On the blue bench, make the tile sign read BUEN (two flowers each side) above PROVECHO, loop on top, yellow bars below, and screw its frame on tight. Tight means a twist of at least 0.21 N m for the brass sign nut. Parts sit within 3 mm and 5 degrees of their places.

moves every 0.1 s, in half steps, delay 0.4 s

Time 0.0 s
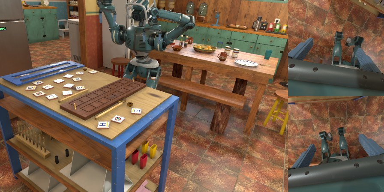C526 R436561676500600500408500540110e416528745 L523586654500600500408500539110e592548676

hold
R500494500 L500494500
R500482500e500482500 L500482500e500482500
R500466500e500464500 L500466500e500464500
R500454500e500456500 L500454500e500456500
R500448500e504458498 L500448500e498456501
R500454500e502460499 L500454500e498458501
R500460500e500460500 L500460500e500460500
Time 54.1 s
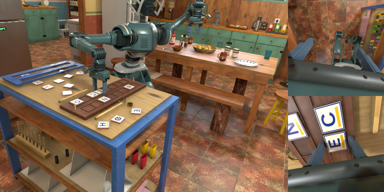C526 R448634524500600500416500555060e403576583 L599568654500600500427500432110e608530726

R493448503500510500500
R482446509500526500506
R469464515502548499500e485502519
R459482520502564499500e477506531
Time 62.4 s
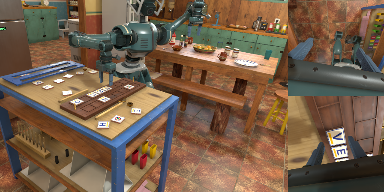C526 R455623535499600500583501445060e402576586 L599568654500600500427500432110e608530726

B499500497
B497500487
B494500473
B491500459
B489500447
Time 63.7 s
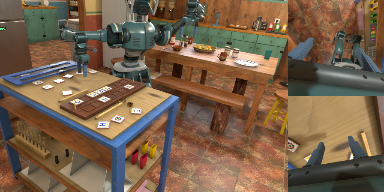C526 R408622563499600500563501422060e370576631 L581568632500600500409500457110e611530696

B493500469
B497500483
hold
hold
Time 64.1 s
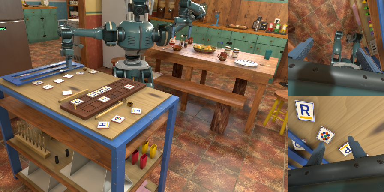C526 R384622586500600500547501412060e361576658 L567568622500600500403500475110e609530680

hold
hold
hold
hold
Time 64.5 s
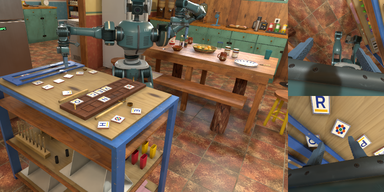C526 R380622592500600501543501410060e359576662 L564568620500600500402500479110e608530677

R500500500500504500506
R502500499500508500500
R505500497500522500500
R506500495500536500500
R508500494500548500500
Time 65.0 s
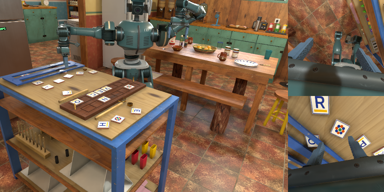C526 R380622592499600501541501409066e359576662 L564568620500600500402500479110e608530677

R510502493499558498500
R510508493499558498500
R510518493500550500500
R507534497500534500500
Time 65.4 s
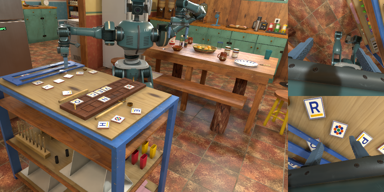C526 R381622591499600501518501402066e360576661 L564568620500600500402500479110e608530677

R504544498500518500500
R502536499500508500500
R502522499
R500510500
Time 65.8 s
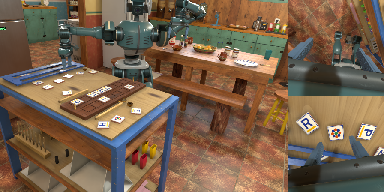C526 R383626589500600500482500402066e360576660 L564568620500600500402500479110e608530677

hold
hold
hold
R500510500500502500500
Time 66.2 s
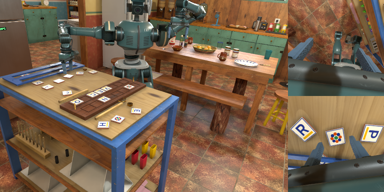C526 R383632589500600500478500402066e360576660 L564568620500600500402500479110e608530677

R500520500
R500528500501500502500
R500530500
R499524498
R499514498500502500474
